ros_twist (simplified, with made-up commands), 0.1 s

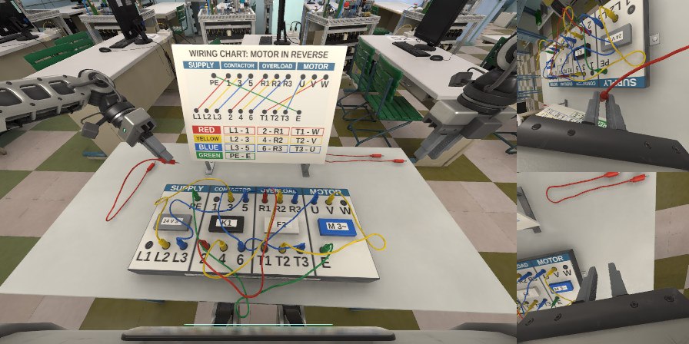R 412 -400 215, 0 0 -100, 0 -100 0, 21. L 449 253 161, -32 -57 -75, 29 70 -66, 12. Base. Head 0 50. Camera 117 0 497, 64 0 -77, 0 -100 0

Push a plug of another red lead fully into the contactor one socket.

right_twist: {linear: {x: 0.000, y: 0.000, z: 0.000}, angular: {x: 0.00, y: 0.00, z: 0.00}}
right_gripper: {position: 0.021}
left_twist: {linear: {x: -0.052, y: -0.116, z: 0.002}, angular: {x: 0.61, y: 0.84, z: 0.63}}
left_gripper: {position: 0.006}
cmd_vel: {linear: {x: 0.000, y: 0.000}, angular: {z: 0.00}}
head: {pan: 0.00, tilt: 0.00}
